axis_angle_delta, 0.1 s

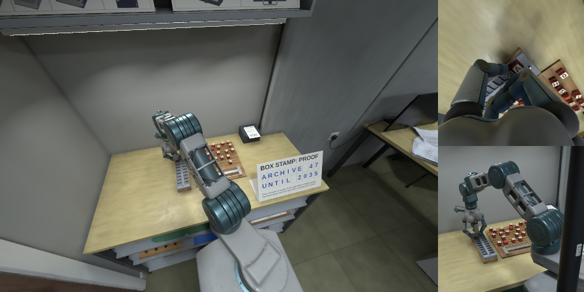R 654 237 55, 0 -7 -100, 2 -100 7, 21, tips 0 -20 157, -23 0 97, 0 20 158, 15 0 129. Base. Camera 19 143 753, 68 -17 -71, -24 -97 0

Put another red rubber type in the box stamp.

position: 0.0 0.0 0.2; gripper: 2.1; thumb: 0.0 -0.1 0.0; index: -0.1 0.0 0.2; middle: 0.0 0.0 0.0; ring: 0.3 0.0 -0.3
base: 0.0 0.0 0.0
